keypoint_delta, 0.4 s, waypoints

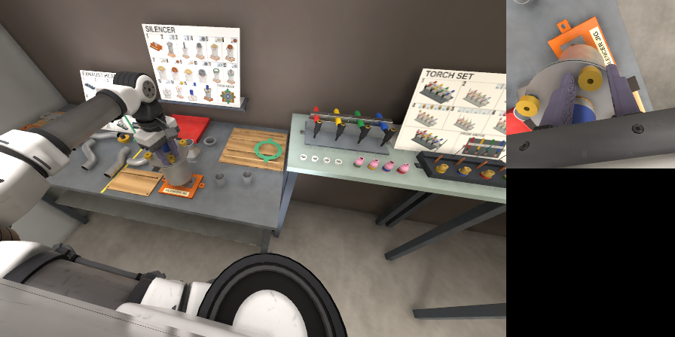R -270 400 402, 0 100 -1, -42 -1 -91, 35. Base. Head 11 49. Camera 610, 0 75 66, 100 0 0

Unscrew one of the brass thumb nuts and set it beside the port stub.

R504487494525499478474499524 B500500500 E500500
